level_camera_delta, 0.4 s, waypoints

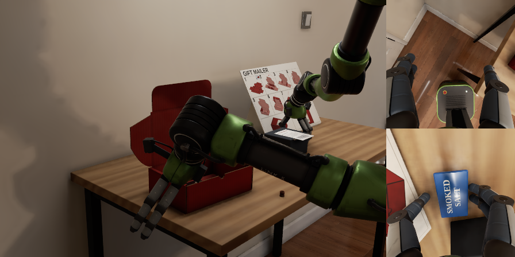R 397 484 1592, 10 99 6, 66 -2 -75, 75, tips 0 -49 145, 12 42 147, -12 44 146. L -66 379 764, -44 89 15, 31 0 95, 126, tips 0 76 146, 12 -74 147, -12 -74 147. Base. Camera 501, 0 27 96, 100 -1 0

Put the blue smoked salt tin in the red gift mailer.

R501504498499501500479t500506500i500493500m500494500 L500499500t500500500i500500500 B500500501
